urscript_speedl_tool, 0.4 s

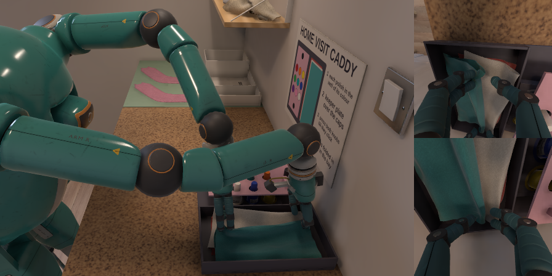R 249 573 588, 19 98 9, -6 -8 100, 26, tips 0 -23 145, 12 20 146, -12 21 146. L 58 577 575, 12 98 -17, -4 18 98, 27, tips 0 23 146, 12 -21 146, -12 -21 146. Base. Camera 1411, 1 52 85, 100 -3 0

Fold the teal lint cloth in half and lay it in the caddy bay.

speedl(in_tool([-0.011, 0.003, -0.070, 0.00, 0.00, 0.00]), a=5) # right
rq_move(202) # right
set_thumb([0.000, 0.000, 0.000]) # right
set_index([0.000, 0.000, 0.000]) # right
set_middle([0.000, 0.000, 0.000]) # right
speedl(in_tool([-0.007, -0.014, -0.066, 0.00, 0.00, 0.00]), a=5) # left
rq_move(200) # left
set_thumb([0.000, 0.000, 0.000]) # left
set_index([0.000, 0.000, 0.000]) # left
set_middle([0.000, 0.000, 0.000]) # left
set_base([0.000, 0.000, 0.000])
